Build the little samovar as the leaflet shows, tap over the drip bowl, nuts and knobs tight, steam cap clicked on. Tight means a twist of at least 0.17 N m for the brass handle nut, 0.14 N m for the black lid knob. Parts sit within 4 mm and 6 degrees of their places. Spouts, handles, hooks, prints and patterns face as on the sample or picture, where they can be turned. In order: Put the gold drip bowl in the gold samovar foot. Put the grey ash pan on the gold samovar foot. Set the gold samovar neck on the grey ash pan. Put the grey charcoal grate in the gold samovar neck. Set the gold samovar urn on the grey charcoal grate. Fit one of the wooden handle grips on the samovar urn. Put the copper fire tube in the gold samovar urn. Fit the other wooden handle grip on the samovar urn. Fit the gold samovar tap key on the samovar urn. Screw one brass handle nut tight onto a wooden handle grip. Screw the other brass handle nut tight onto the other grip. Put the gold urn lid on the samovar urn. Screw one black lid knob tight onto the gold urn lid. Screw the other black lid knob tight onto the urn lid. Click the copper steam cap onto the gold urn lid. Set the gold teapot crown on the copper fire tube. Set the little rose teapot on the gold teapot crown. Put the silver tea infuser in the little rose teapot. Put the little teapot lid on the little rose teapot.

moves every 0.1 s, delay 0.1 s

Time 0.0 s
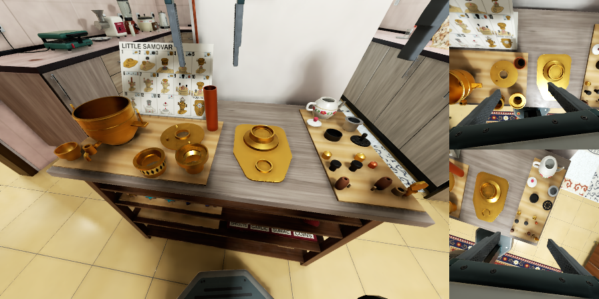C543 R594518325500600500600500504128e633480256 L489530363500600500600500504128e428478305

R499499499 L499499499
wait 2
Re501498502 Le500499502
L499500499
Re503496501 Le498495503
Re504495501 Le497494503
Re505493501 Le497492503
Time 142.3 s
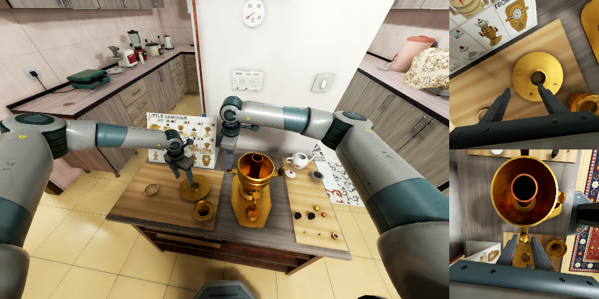C543 R505630364500600500477500403036e587567339 L448666367500600500588500453075e385560323

R500499499
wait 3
R501486499 L508496498
R502472498500499500500 L516493497
R510459496500493500500 L526493495
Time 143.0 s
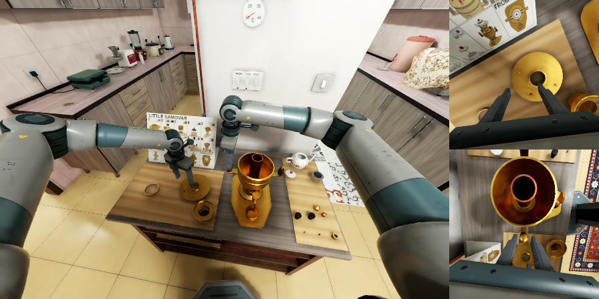C543 R505629364500600500477500403036e587567339 L449665367500600500588500453075e385560323

R520454493500486500507 L531496494
R538458488500480500500 L530501494
R554466484500476500500 L524504495
R568478480500474500500 L515504497
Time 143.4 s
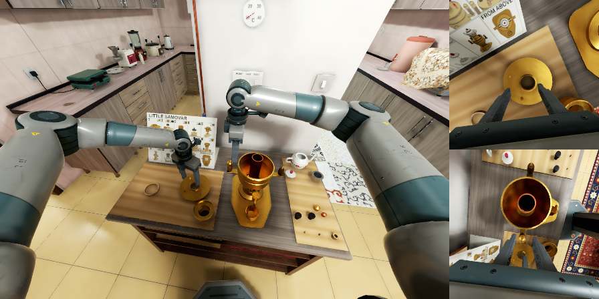C543 R512615362500600500492500400043e592559338 L458665365500600500588500453075e391560326

R574488478500473500500
R577498477500471499500e568501464
R577505477499470499500e567503459
R577511477499469499500
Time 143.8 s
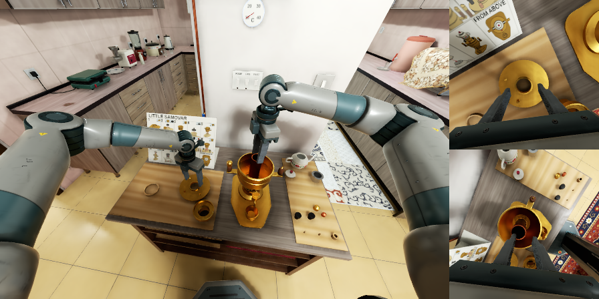C543 R535612356500600501522501403043e612557329 L460666365500600500588500453075e393561327

R576515478499469499500
R576520478500468499500
R574524478500467499500
R573527478500467499500
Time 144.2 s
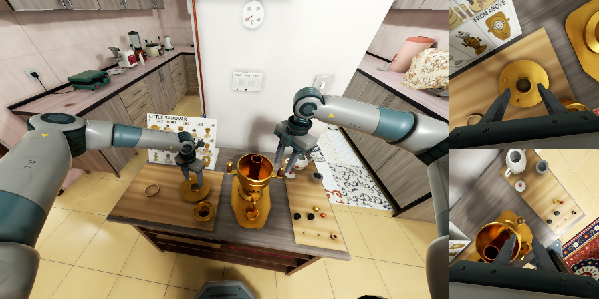C543 R560619349500600501554501416043e633561314 L460667365500600500588500453075e393562327

R571531479500467499500
R569535479500467500500
R567539480499467499500
R563543481500468499500
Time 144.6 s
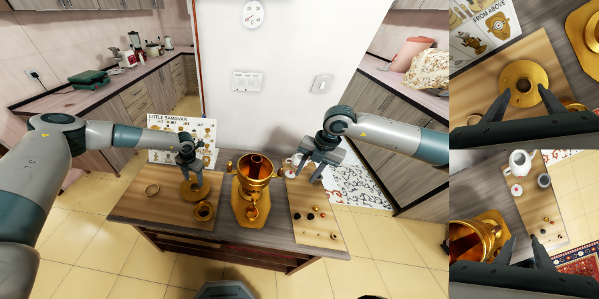C543 R582629343500600501581501441043e649564294 L460667365500600500588500453075e393562328

R560548482500469499500
R553554484500470499500
R546558486500470499500
R533558489500471499500
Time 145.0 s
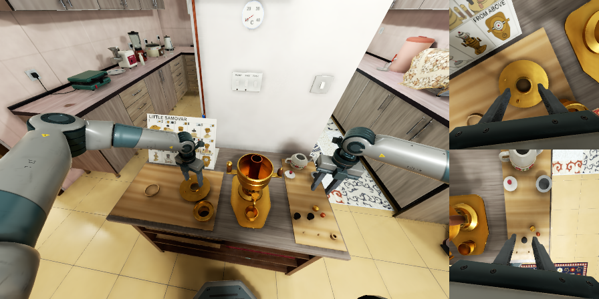C543 R601645338500600500596500471043e658566277 L460667365500600500588500453075e393562328

R522555493501473500500
R511545495501475500500
R505534497501478500500
R501520498500484499500
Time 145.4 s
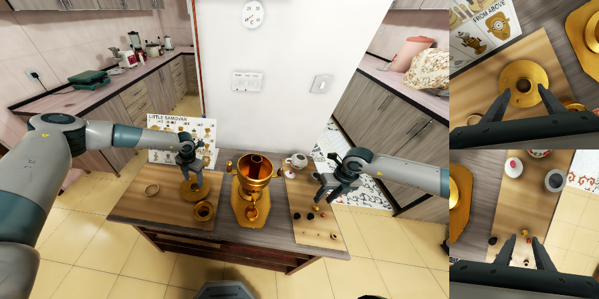C543 R608662336500600500600500501043e659570271 L460667365500600500588500453075e393562328

hold
R499503499
hold
hold
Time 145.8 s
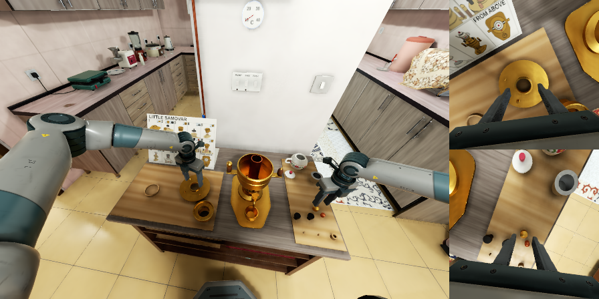C543 R609666336500600500599500512043e659571272 L460667365500600500588500453075e393562328

hold
hold
hold
R497498500
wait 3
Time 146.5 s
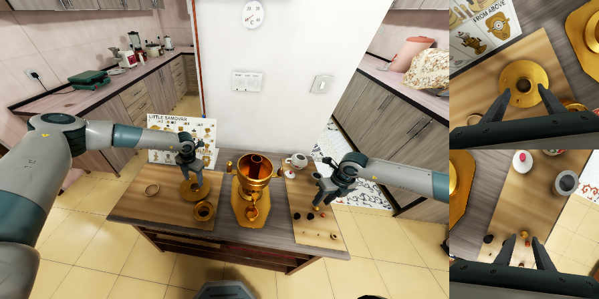C543 R608666336500600500599500512043e659572272 L460667365500600500588500453075e393562328

hold
R500509498
R500520498
R500528498500500501500
R499529499
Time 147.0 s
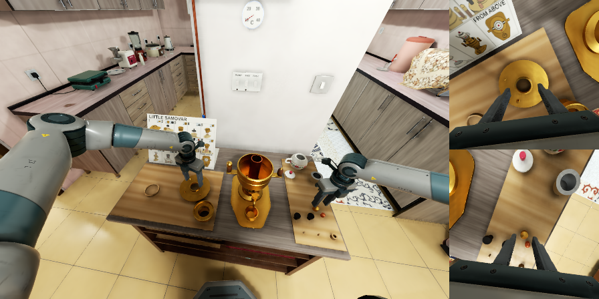C543 R608669336500600500599500512043e658573273 L460667365500600500588500453075e393562328

R499525499
R499519499
R499511499
hold
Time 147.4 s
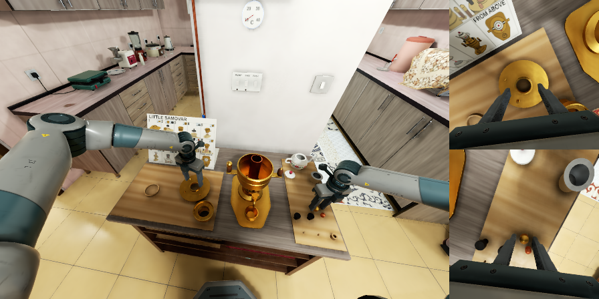C543 R608678336499600500599501512043e657576274 L460667365500600500588500453075e393562328

hold
R499499499501500500460
R499499499501500500460
R499499499500500500474
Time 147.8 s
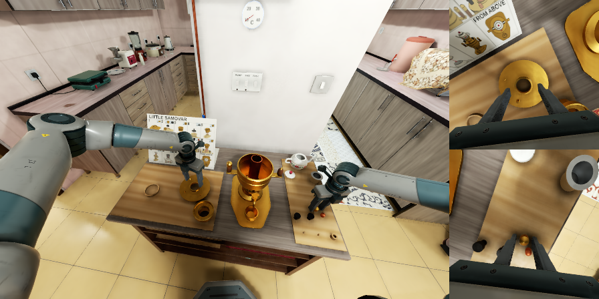C543 R608679336499600500599501512026e657577274 L460667365500600500588500453075e393562328

hold
hold
hold
R499485500500499499500
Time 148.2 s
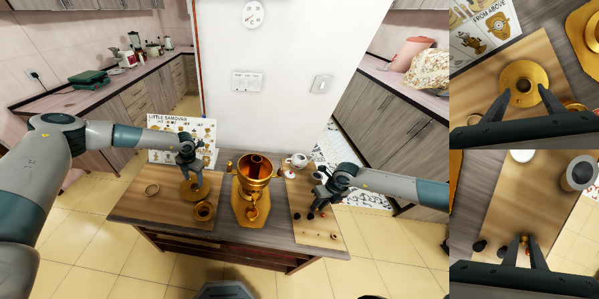C543 R608679336499600500599501512024e657577274 L460667365500600500588500453075e393562328

R497470501501498500500
R489451505501495500500
R478440510500493500500
R467435515500490500500
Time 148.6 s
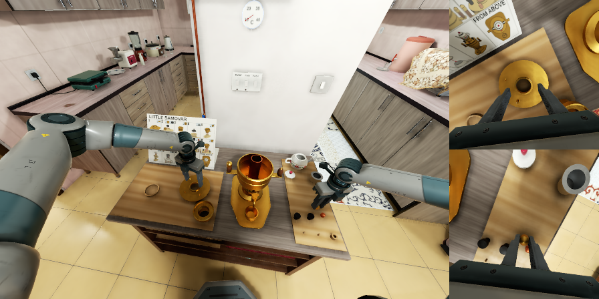C543 R608672336499600501599500514024e658574273 L460667365500600500588500453075e393562328

R459435520499488499500
R453437523499487500500e482491542
R450440525499487500500e477489549
R447442527500487500500e473488552
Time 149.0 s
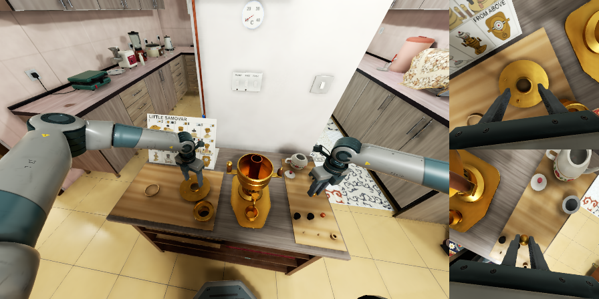C543 R596652342500600500597500525024e655571281 L460667365500600500588500453075e393562328

R445445528500486500500e467491555
R443448529500486500500e463490556
R443453529500486500500
R446462527500487500500
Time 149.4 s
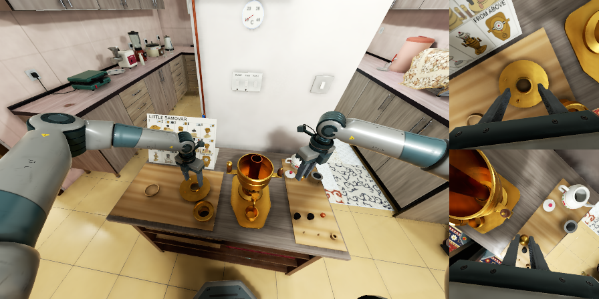C543 R579634351499600500592501539024e646568298 L460667365500600500588500453075e393562328

R452471523500488500500
R463486517501489500500
R475497512501491500500
R486503506501494500500
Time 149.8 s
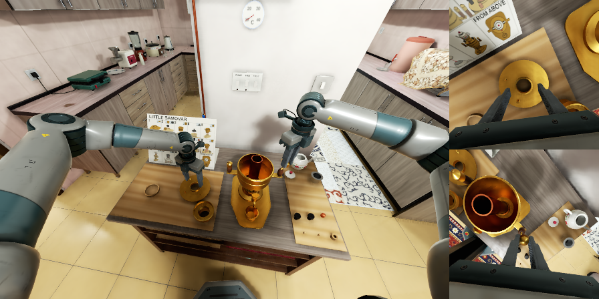C543 R564624359500600499586500552024e634565312 L460667365500600500588500453075e393562327

hold
hold
hold
hold
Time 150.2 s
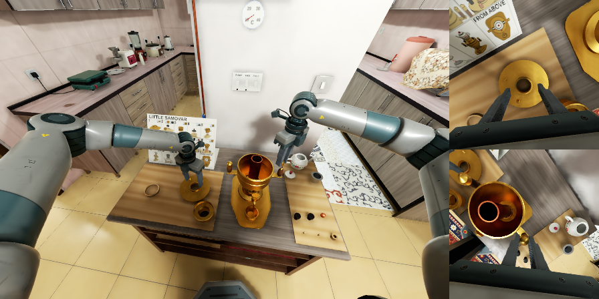C543 R561625361500600500583500556024e631566314 L460667365500600500588500453075e393562327

hold
R501500498
R502501496
R503502495
R503502494
R503503495
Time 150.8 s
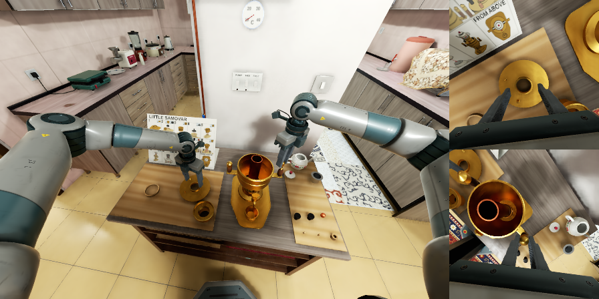C543 R561626360500600500583500556024e632566314 L460667365500600500588500453075e393562327

R503503495
R502504496
R501504496
R501504497
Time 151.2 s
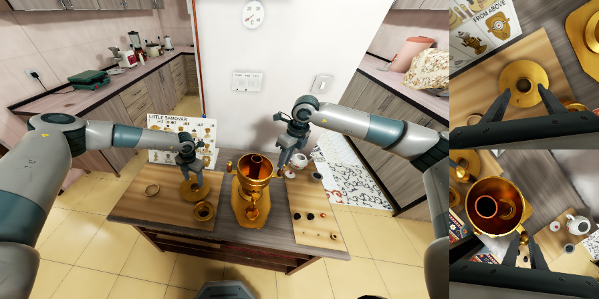C543 R562628359500600500583500556024e633567313 L460667365500600500588500453075e393562327

R500505498
R500505498
R499506498
R499505499
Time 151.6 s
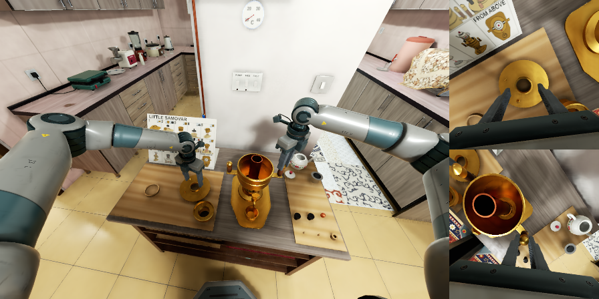C543 R563630359500600500583500556024e634567312 L460667365500600500588500453075e393562327

R499506499
R499505499
R499505499
R499499499
